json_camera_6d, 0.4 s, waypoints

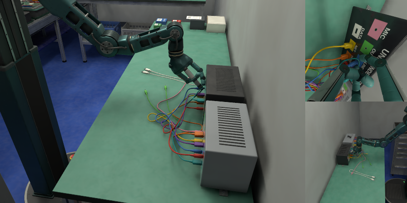R 193 -67 1055, 66 74 14, 62 -44 -65, 31, tips 0 30 106, 16 9 154, -20 11 153. Base. Camera 1488, -1 -83 -56
{"arm": {"position": [0.193, -0.067, 1.055], "rotation": [0.419, -0.510, 0.751, 0.625, -0.438, -0.646], "gripper": 0.031, "thumb": [0.000, 0.030, 0.106], "index": [0.016, 0.009, 0.154], "middle": [-0.020, 0.011, 0.153]}, "base": [0.000, 0.000, 0.000]}

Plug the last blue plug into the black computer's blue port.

{"arm": {"position": [0.171, -0.059, 1.056], "rotation": [0.216, -0.546, 0.810, 0.671, -0.520, -0.529], "gripper": 0.038, "thumb": [0.000, 0.029, 0.106], "index": [0.024, 0.014, 0.152], "middle": [-0.020, 0.011, 0.152]}, "base": [0.000, 0.000, 0.000]}
